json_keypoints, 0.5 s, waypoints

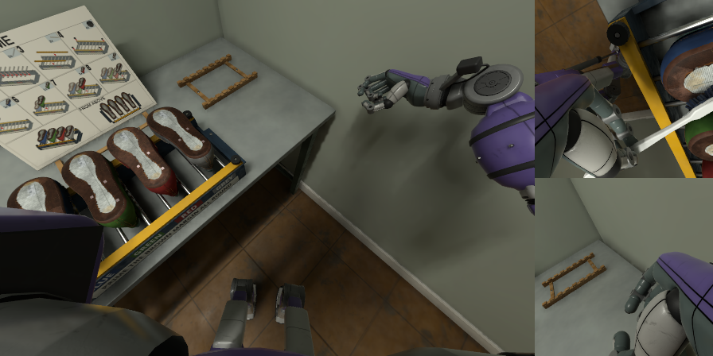R 544 -182 192, -13 81 -57, 99 12 -5, 13, tips 17 27 107, 17 67 108, 6 44 74, -10 40 66. L 111 362 185, 76 -60 -27, 47 22 85, 0, tips 15 -38 124, 23 -52 125, 3 -53 125, -12 -54 121. Base. Head 6 63. Camera 132 6 536, 45 5 -89, 10 -100 0
{"right": {"points": [559.2, -278.9, 261.3, 527.7, -183.7, 193.3, 560.2, -179.8, 191.6], "thumb": [17.1, 27.4, 106.6], "index": [17.4, 66.6, 107.9], "middle": [6.4, 43.7, 74.3], "ring": [-10.0, 40.3, 66.1]}, "left": {"points": [19.8, 433.8, 217.3, 115.5, 364.5, 193.9, 106.1, 360.1, 176.8], "thumb": [15.3, -37.8, 123.6], "index": [22.7, -51.8, 124.9], "middle": [3.1, -52.8, 124.6], "ring": [-12.3, -53.6, 121.5]}, "base": [0.0, 0.0, 0.000], "head": [0.100, 1.099]}

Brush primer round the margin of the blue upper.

{"right": {"points": [558.8, -278.7, 261.0, 526.8, -183.6, 193.1, 560.1, -179.6, 191.3], "thumb": [17.1, 27.5, 106.6], "middle": [6.4, 43.8, 74.4], "ring": [-10.0, 40.3, 66.2]}, "left": {"points": [-11.3, 420.9, 222.6, 83.9, 351.1, 198.9, 74.4, 346.8, 181.8], "thumb": [19.1, -72.5, 104.8], "index": [18.7, -32.8, 115.1], "middle": [4.9, -43.8, 120.3], "ring": [-11.5, -47.5, 118.7]}, "base": [-0.3, 0.4, 0.000], "head": [0.100, 1.098]}
